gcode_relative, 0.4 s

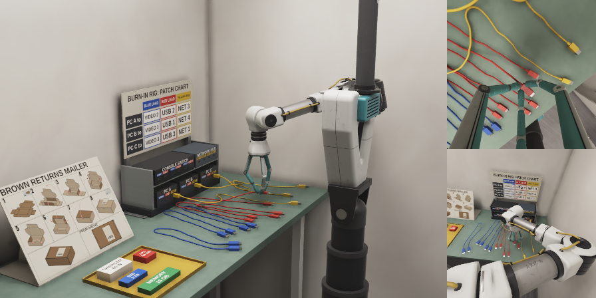R 461 -326 69, -4 -1 -100, -96 -26 4, 10, tips 0 -8 199, 14 8 200, -9 4 200. Base. Camera -510 1583 781, 50 -83 -25, -86 -51 0

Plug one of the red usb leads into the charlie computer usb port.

G91 G1 X29.7 Y-17.7 Z26.9 A-0.2 B1.1 C-32.6 S6.2
